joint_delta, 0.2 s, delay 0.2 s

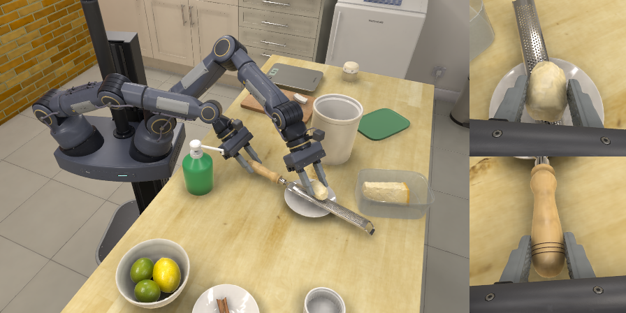R joints -77 86 14 32 137 -41 44, 227 559 32, 32 66 -68, 85 -52 -11, 34. L joints -68 -30 -105 79 133 -35 4, 345 750 78, 51 46 -73, 67 -74 0, 43. Torso joints 521. Camera 1068 608 823, -74 -10 -67, -12 99 -1

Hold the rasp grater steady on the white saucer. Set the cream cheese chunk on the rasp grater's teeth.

R500498499505499501503498 L502503499502499501506498
